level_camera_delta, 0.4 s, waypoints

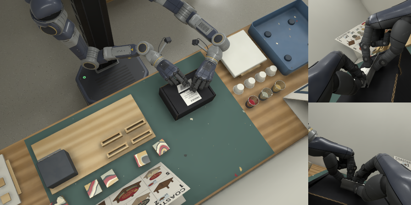R 172 1104 520, 68 57 -46, 24 -76 -60, 1, tips 13 36 124, 23 51 125, 7 52 125, -10 43 56, -22 42 50. L 216 1123 500, -27 82 -51, 39 58 72, 0, tips 15 -47 122, 24 -51 126, 6 -52 125, -10 -41 61, -22 -40 55. Base. Camera 1211, 3 93 36, 100 -3 0

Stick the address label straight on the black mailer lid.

R498499503499500499518t503491500i501510500m500510500r500498506l500498505 L500507499501500500501t501492497i498508497m499508497r500499498l501499498 B500500500
